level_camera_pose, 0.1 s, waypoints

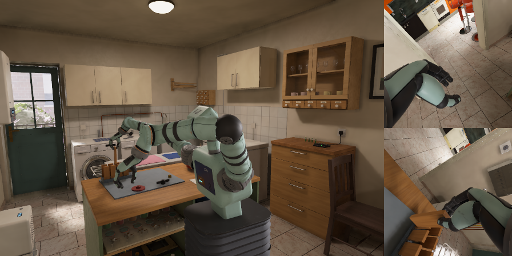R -552 335 1604, -11 97 21, -88 0 -47, 8, tips 14 29 104, 18 49 105, 4 49 105. L -248 305 826, -5 96 28, 83 -12 54, 30, tips 12 -18 104, 18 -60 105, 3 -61 105. Base. Camera 1474, 0 12 99, 100 1 0
R362584651489597521412500453008t500500500i500500500m500500500 L438576456495596528583488554030t500500500i500500500m500500500 B500500500

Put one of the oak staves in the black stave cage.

R361584651489597521411500454000t501511497i499492497m500496498 L437577456495596528583488554029t500499500 B472498481
